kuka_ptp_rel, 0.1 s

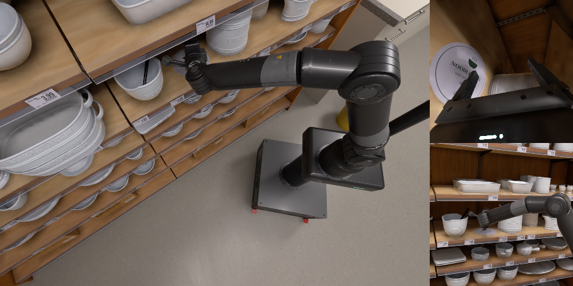R joints 89 28 -5 88 -85 57 21, -173 -699 90, -87 -41 -27, -25 -10 96, 110. Camera 399 -500 624, -36 -6 -93, -18 98 0

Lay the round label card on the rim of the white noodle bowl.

PTP_REL {A1 -0.04, A2 0.11, A3 -0.08, A4 0.16, A5 -0.14, A6 -0.06, A7 0.31}
